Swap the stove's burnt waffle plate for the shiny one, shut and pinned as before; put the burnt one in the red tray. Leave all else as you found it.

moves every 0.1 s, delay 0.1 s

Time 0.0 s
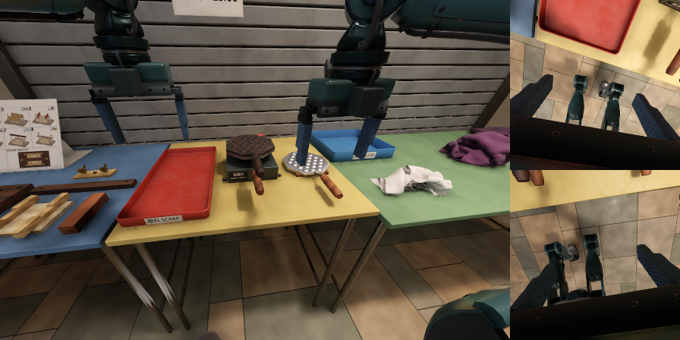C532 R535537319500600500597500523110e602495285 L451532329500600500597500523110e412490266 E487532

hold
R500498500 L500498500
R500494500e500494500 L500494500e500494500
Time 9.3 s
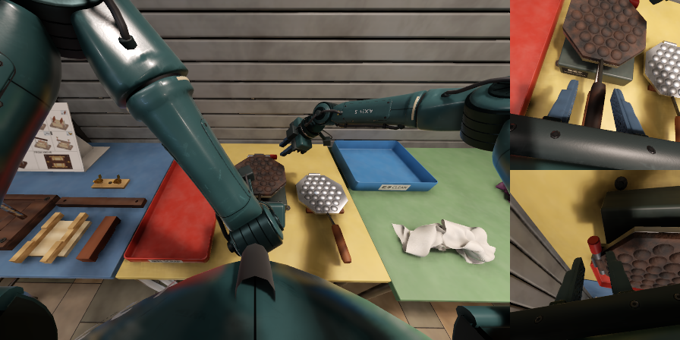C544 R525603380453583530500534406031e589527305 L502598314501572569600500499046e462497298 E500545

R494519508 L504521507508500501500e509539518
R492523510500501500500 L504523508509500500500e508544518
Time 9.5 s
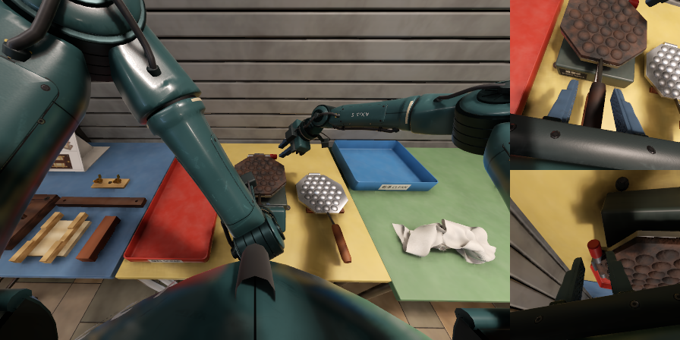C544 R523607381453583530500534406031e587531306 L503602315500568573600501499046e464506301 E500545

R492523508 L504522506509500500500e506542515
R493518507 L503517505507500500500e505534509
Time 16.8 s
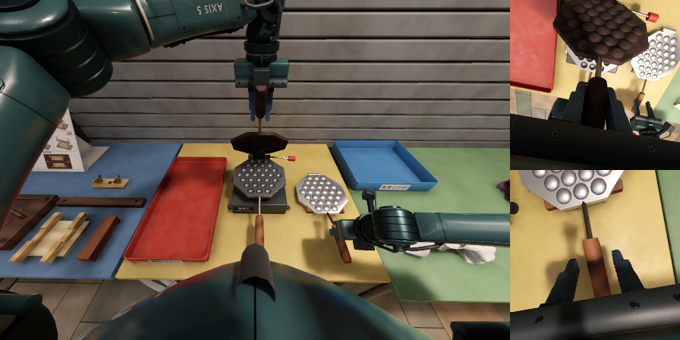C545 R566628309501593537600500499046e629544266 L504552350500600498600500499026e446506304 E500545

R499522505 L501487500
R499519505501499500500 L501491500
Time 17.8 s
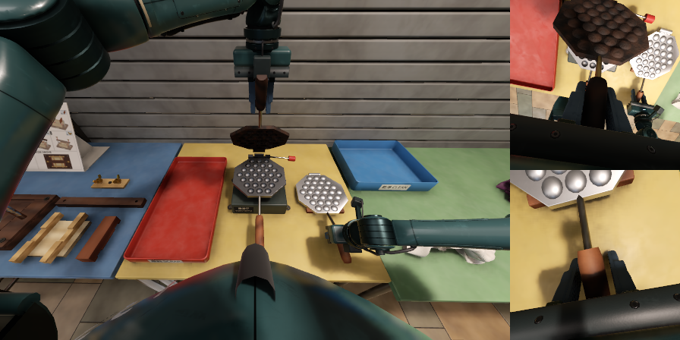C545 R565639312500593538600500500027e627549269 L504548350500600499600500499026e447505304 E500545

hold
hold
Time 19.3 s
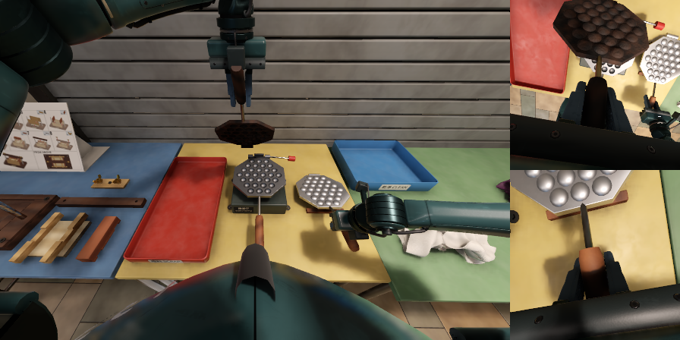C545 R566622315500594533600500499026e629541266 L487545352500600500600500499026e432504302 E500545

R500456519496500500500 L450497505
R500458522494500500500e496479509 L451497506
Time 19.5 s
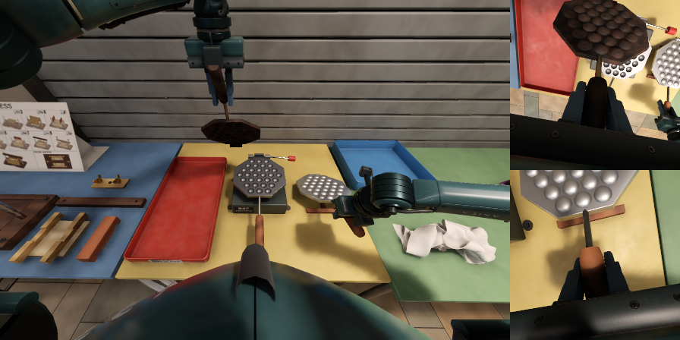C545 R566612320500596529600500500026e628538267 L476545354500600500600500499026e424504301 E500545

R501460525491500500500 L451497506501500501500
R501461527488500500500 L450497506
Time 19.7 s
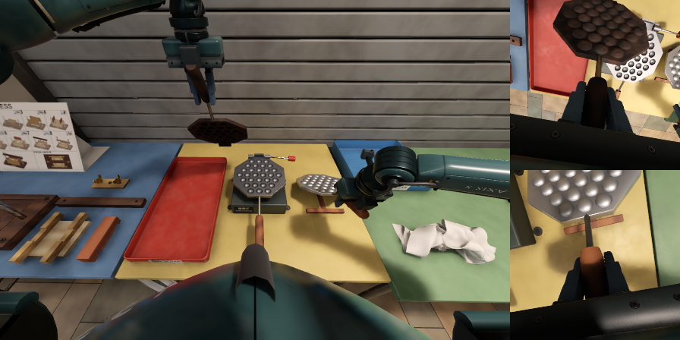C545 R566604325500598522600500500026e627533271 L465545355500600499600500499026e418505299 E500545

R501464530487500500500 L451499506e473503489
R500466532487501500500 L452503506e475504490
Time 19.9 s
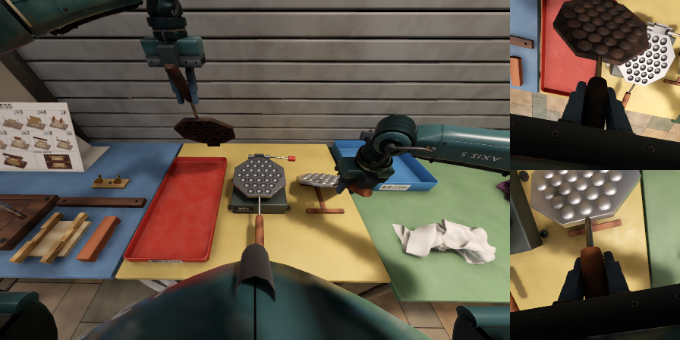C545 R566596331500599511600500500026e623530276 L454545356499600499600501499026e412506297 E500545

R500468534487501500500 L457514505e476509492
R501470533488500500500 L463526505e477513493
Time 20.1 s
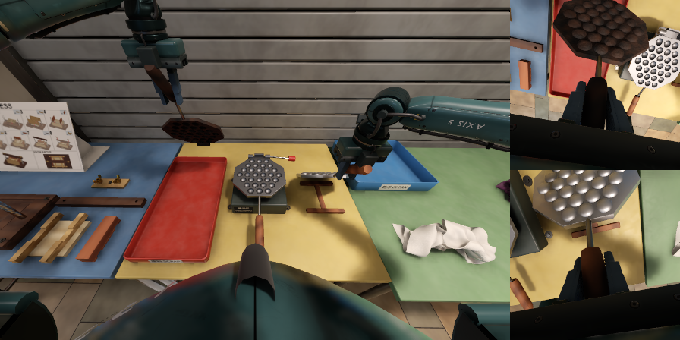C545 R566589339500600500600500499026e617526283 L444548358499600499600501499026e406508295 E500545

R500471524492500500500 L473535503e480516495
R500469514496500500500 L482538501e485517498
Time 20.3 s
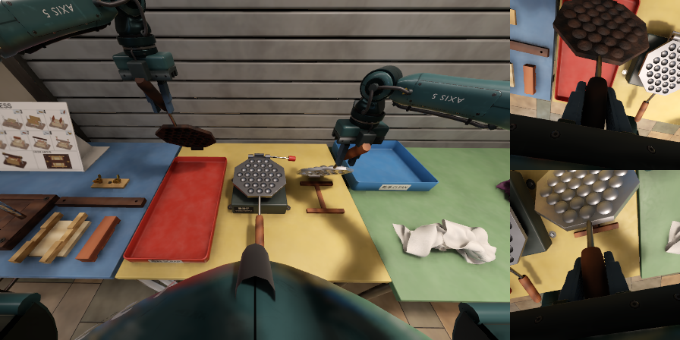C545 R565583344499599489600501500026e611524289 L437557358499600499600501499026e402512293 E500545

R501470507 L491530499e490513499
R501477502 L494518499e494507500
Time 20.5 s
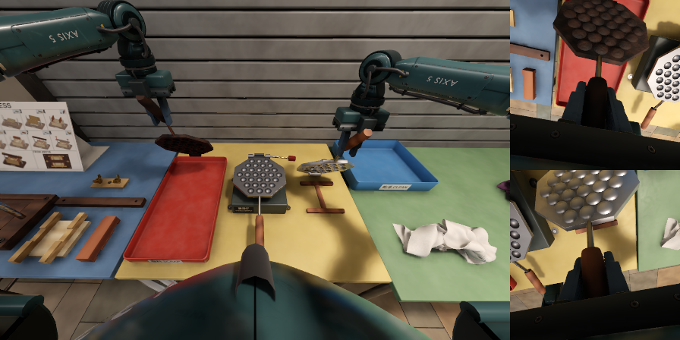C545 R566577346500599488600500500026e610522290 L435565358499600498600501499026e399516293 E500545

R501487500 L498507500e497502500
hold
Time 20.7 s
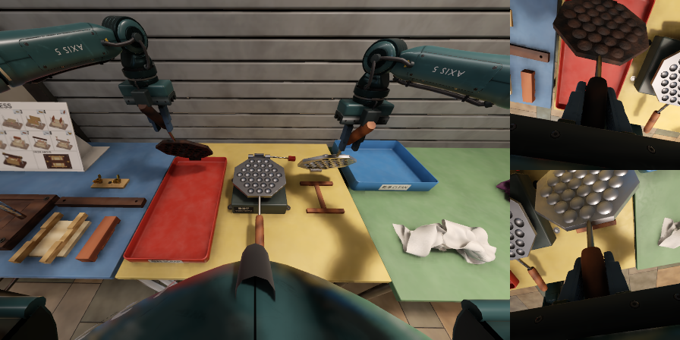C545 R566574346500599489600500500026e609521290 L434568359499600499600501499026e399517293 E500545

hold
hold
R500497499
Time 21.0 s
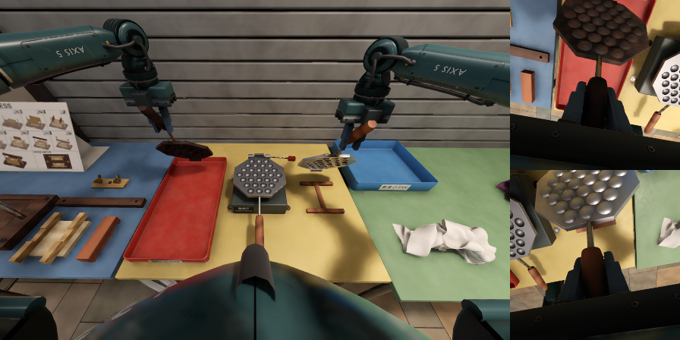C545 R566574346500599489600500500026e609521290 L434568359499600498600501499026e399517293 E500545

hold
R500493500 L500501499
R500485500 L500510498503500500500
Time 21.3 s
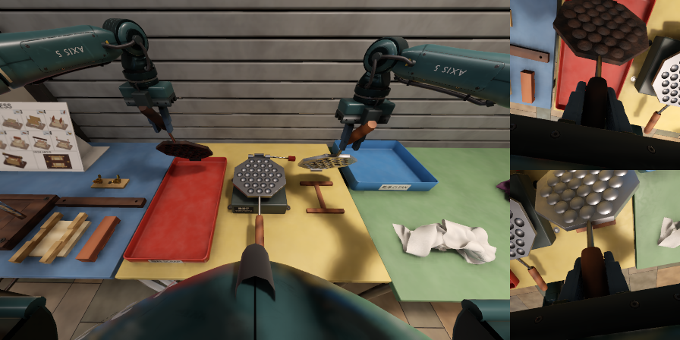C545 R566574346500599489600500500026e609521290 L434568359499600499600501499026e398517293 E500545

R499473500 L500518497
R498460500 L500522496503500500500
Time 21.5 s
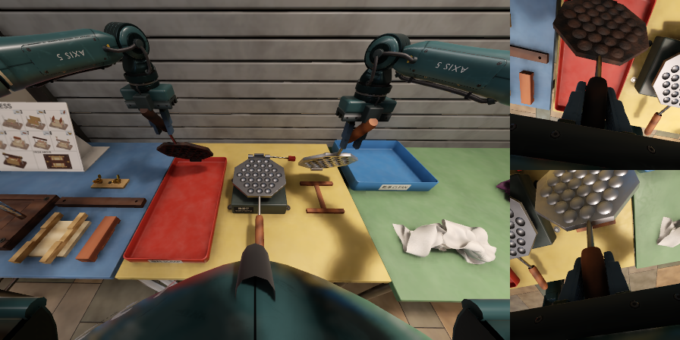C545 R566571346500599488600500500026e609519290 L434572358499600500600501499026e397519292 E500545

R492453501503500499500 L500519495504501499500
R482455501e485478504 L500515494504501499500
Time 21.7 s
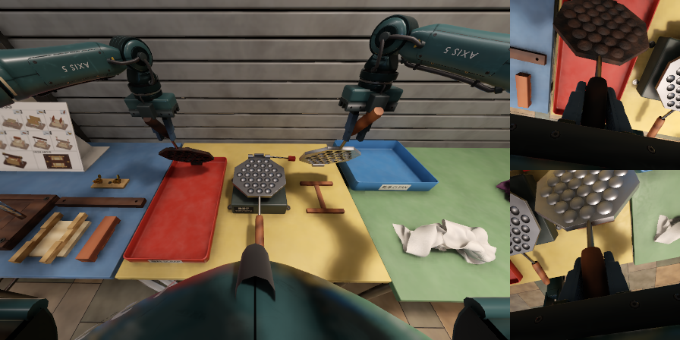C545 R565562346500599488600500499026e606515290 L434577357499600501600501499026e395521291 E500545

R470462502e479480508 L500512491506500500500
R461472503e475484510 L499512487509499500500
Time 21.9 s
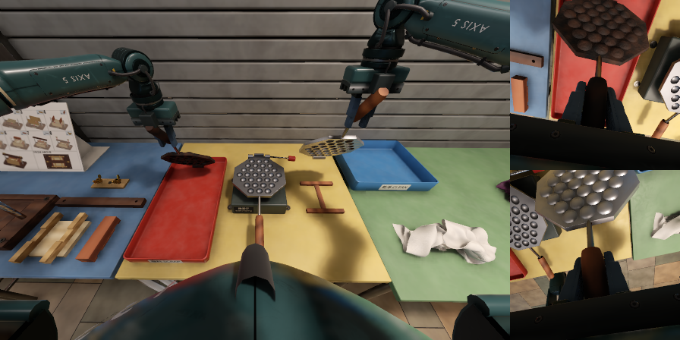C545 R560553347501599488600499499026e601511292 L434581356500600503600500498026e393522290 E500545

R455482503502500502500e473489512 L499515480512500500500
R452490503502500504500e475494512 L499520472516500500500
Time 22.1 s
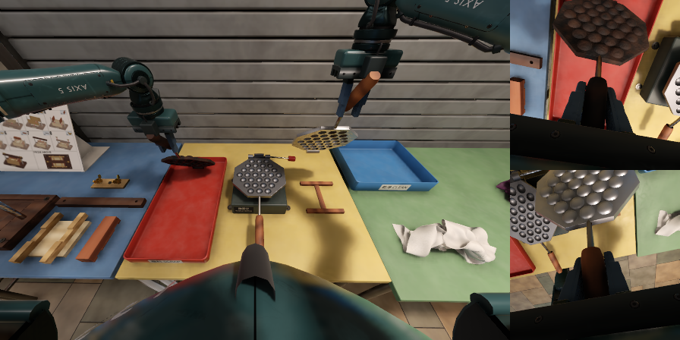C545 R551548347500599489600500499026e595508295 L434584353499599510600501499026e388524285 E500545

R451495502503500505500e477497511 L500526466516500499500
R451498502503500506500e476499511 L501531464511501499500
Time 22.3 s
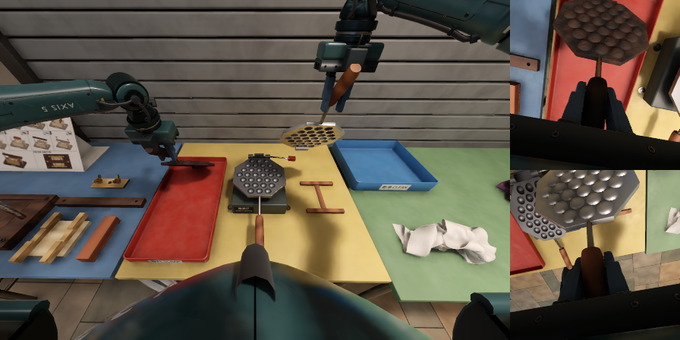C545 R540547348497599488600503499026e589508298 L434590346499597523600501499026e381526278 E500545

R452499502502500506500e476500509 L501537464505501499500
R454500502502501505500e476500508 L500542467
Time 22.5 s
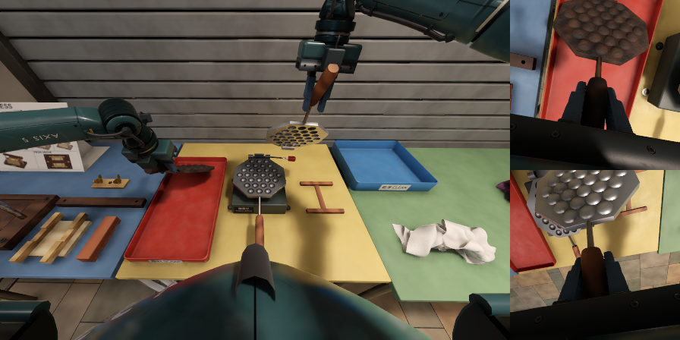C544 R529547348492599489600508499026e583508301 L434598339499595531600501499026e377530273 E500545

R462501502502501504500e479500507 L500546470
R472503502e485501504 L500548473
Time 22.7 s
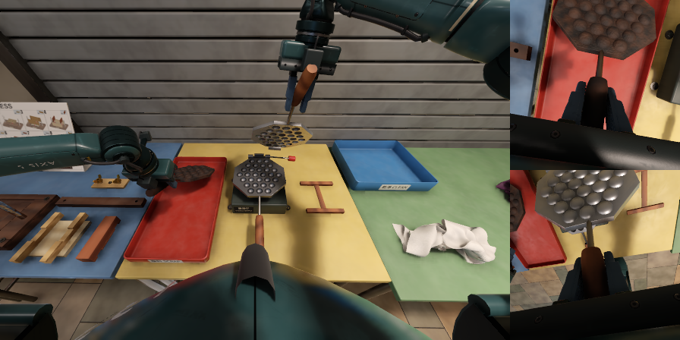C545 R519548348489599489599511499026e578508303 L434607332500595531600500499023e376534271 E500545

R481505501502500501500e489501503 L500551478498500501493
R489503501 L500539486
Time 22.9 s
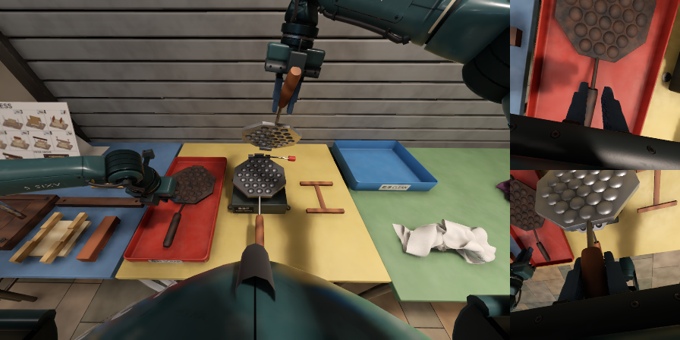C545 R513549349487599488599513499026e574509304 L434618327500595530600500499018e376538272 E500545

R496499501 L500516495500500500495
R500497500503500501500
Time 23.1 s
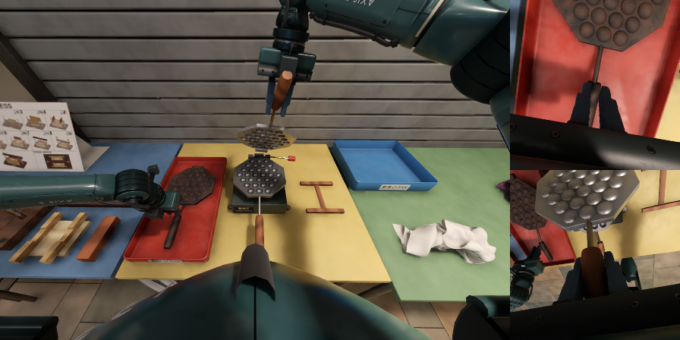C545 R511550349487599488599512499026e573509304 L434625324500596529600501499009e377539272 E500545

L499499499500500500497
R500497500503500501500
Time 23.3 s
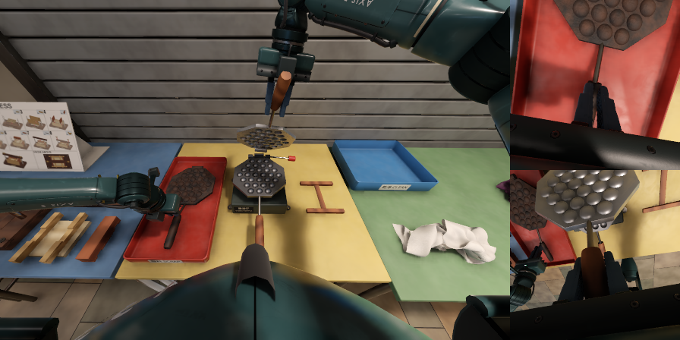C545 R511550348487599489599513499026e574509304 L434625324500595530600500499003e376539272 E500545

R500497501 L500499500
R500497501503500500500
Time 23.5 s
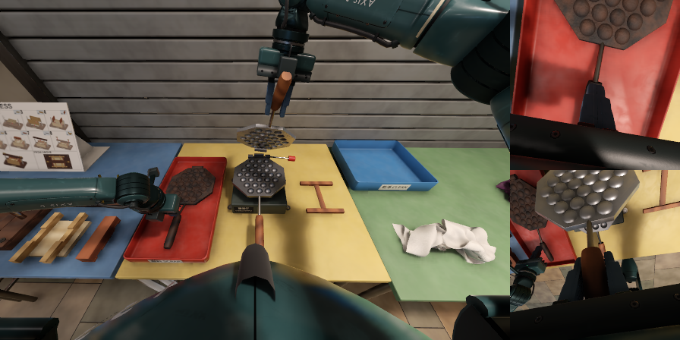C545 R511550348487599490599513499026e574509304 L434625324500596530600500499000e376539272 E500545

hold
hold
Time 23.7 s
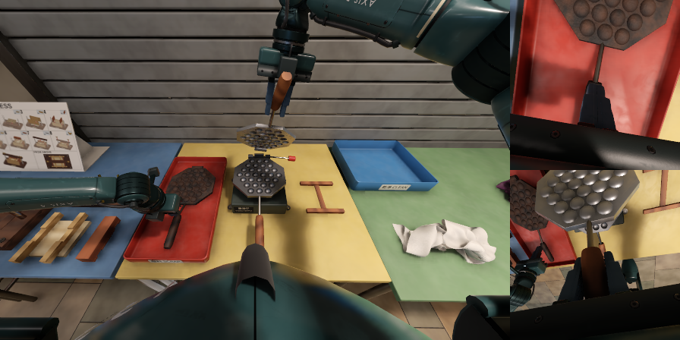C545 R511550349487599490599513499026e574509304 L434625324500596530600501499000e376539272 E500545

R496494500502500498500 L500493500500500500540
R494491500501500497500 L500485500500500500540
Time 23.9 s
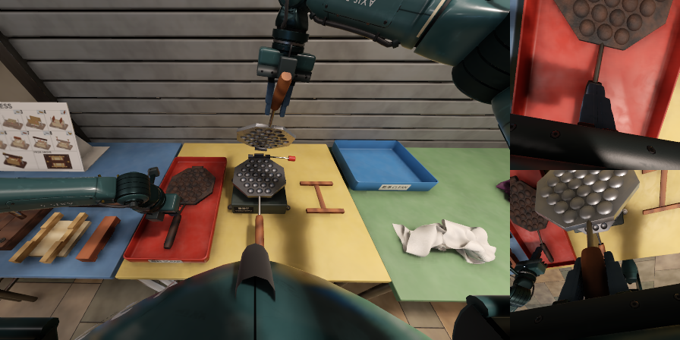C545 R511550349488599490599512499026e573508304 L434625324500596529600501499000e376539272 E500545

R501490500 L500474499500500500540
R509492500502499502500 L500466499500500500533
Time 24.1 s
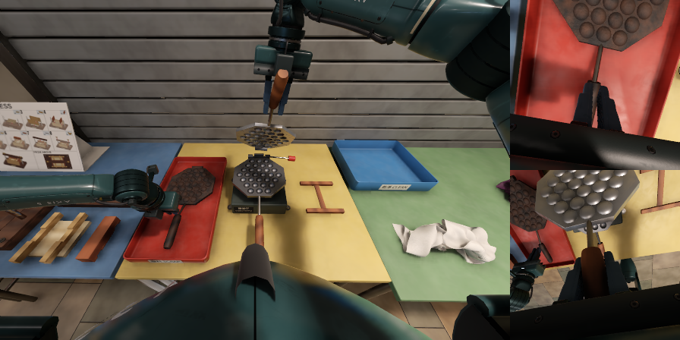C545 R510549348490599489600510499026e571508304 L434621324500596530600501499017e376537270 E500545

R508498500502500503500 L501470499
R500505500502500503500 L500481499
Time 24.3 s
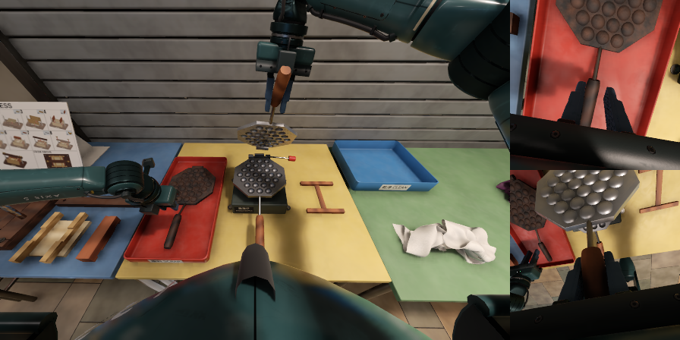C545 R512548349488599489599512499026e574508304 L434613324500595530600500499035e374535268 E500545

R493506500 L499491500
R491504500502500501500
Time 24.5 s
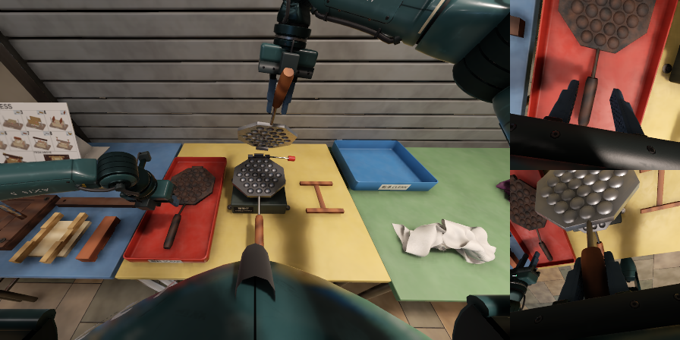C545 R512550348487599489599513499026e574509304 L434610324500595530600501499046e374534268 E500545

R494501500
hold
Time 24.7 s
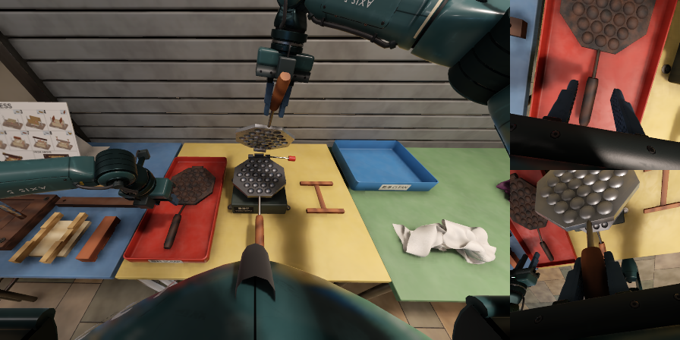C545 R510551348487598489599513499026e573510305 L434609324500596530600501499046e374534268 E500545

hold
hold
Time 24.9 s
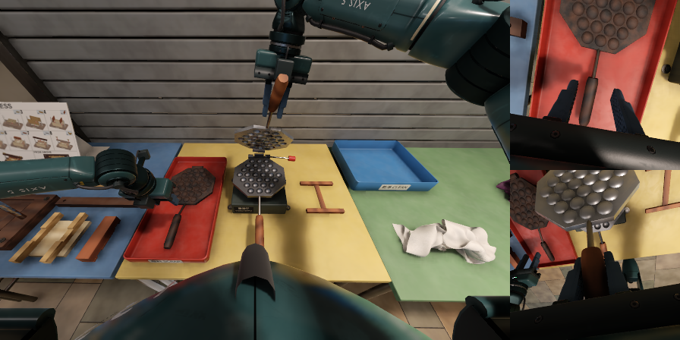C545 R510551348487598489599513499026e573510305 L434609324500596530600501499046e374534268 E500545

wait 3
R500497501
hold
R500497501
hold
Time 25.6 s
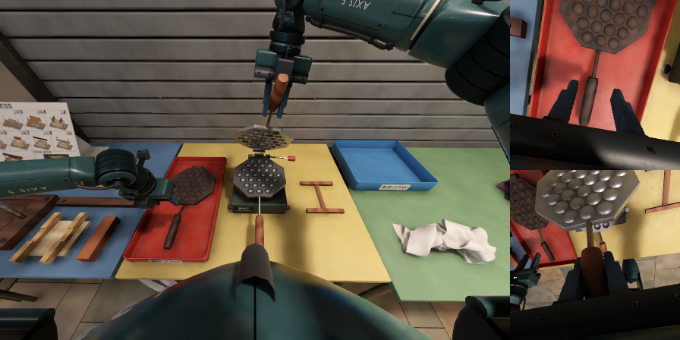C545 R510551349487598489599513499026e573510305 L434609324500596530600501499046e374534268 E500545

hold
R499501499502500502500
R499506498
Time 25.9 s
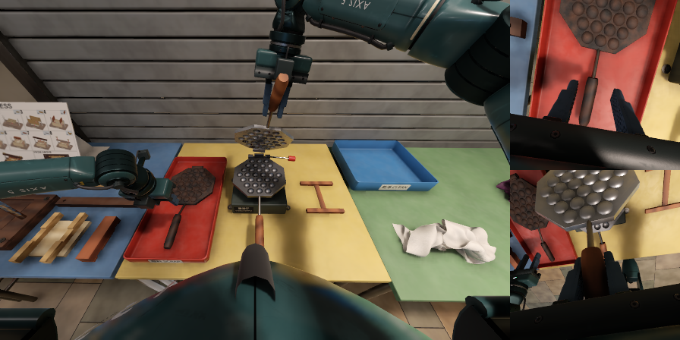C545 R510551349486598489599514499026e574510305 L434609324500596530600501499046e374534268 E500545

R500506498
R501504500
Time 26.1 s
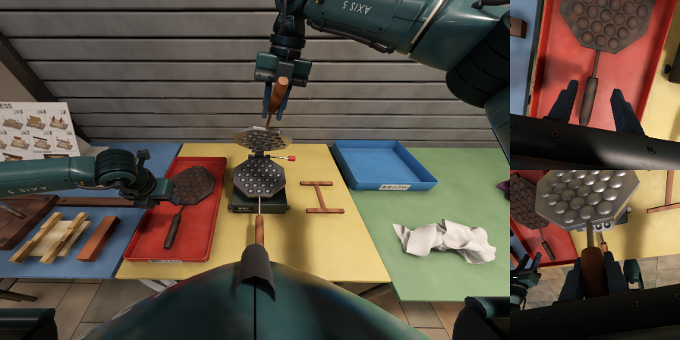C545 R510554348485598489599515499026e575511305 L434609324500596530600501499046e374534268 E500545

R502502500
R504500500
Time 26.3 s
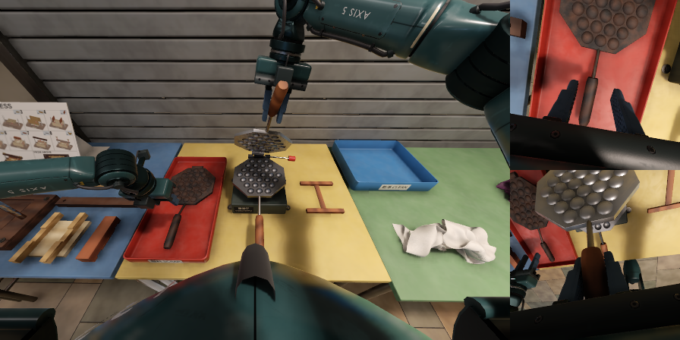C545 R510555348485598489599515499026e575512305 L434609324500596530600501499046e374534268 E500545

R505499500
R503499500
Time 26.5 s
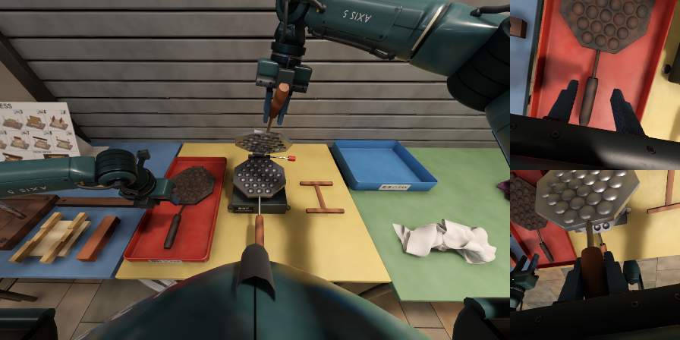C545 R511555348485598489599515499026e576512305 L434609324500596530600501499046e374534268 E500545

R496500500502500498500
R490501501502500495500
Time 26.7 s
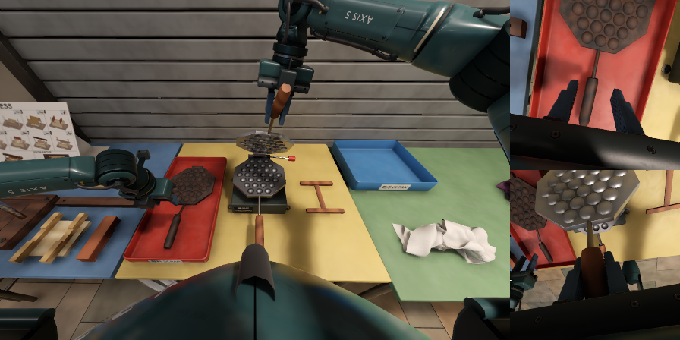C545 R511556348485598489599515499026e575512305 L434609324500596530600501499046e374534268 E500545

R487502501502500493500
R488502501502501494500
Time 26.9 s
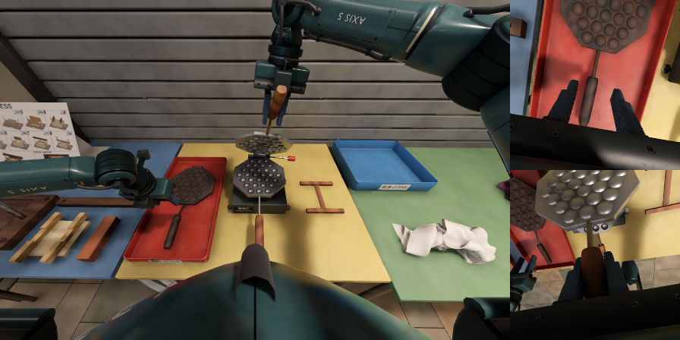C545 R508557348490599489600510500026e570512306 L434609324500596530600501499046e374534268 E500545

R494500500
R499498500
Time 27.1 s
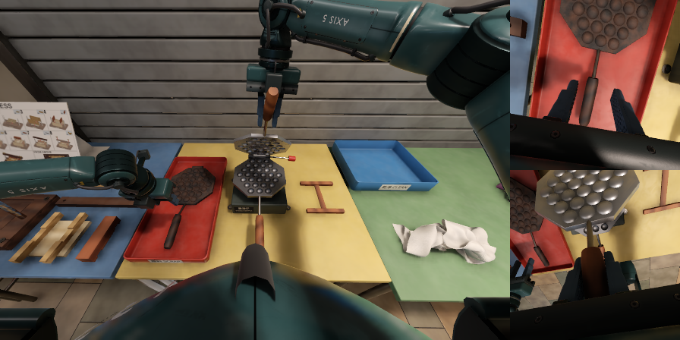C545 R506558348494599489600506499026e568511306 L434609324500596530600501499046e374534268 E500545

hold
hold
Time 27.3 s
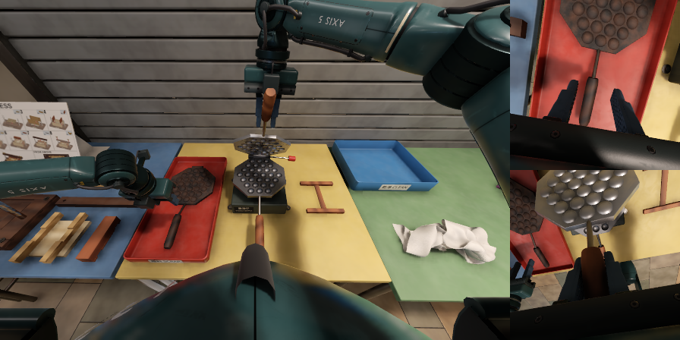C545 R506558348494599489600506499026e568512306 L434609324500596530600501499046e374534268 E500545

R496500500503500497500
R493503498504500496500
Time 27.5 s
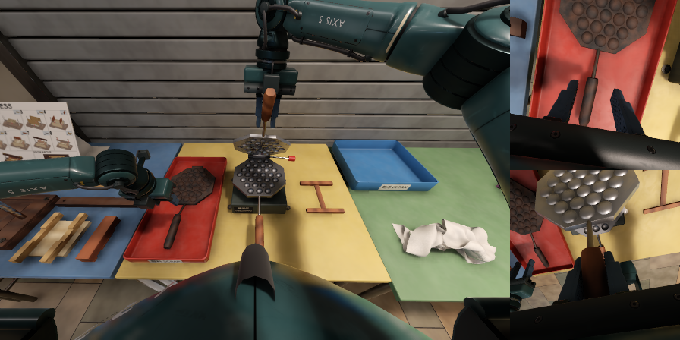C545 R506558348494599489600506499026e567511306 L434609324500596530600501499046e374534268 E500545

R493507493506500496500
R495510488509500497500
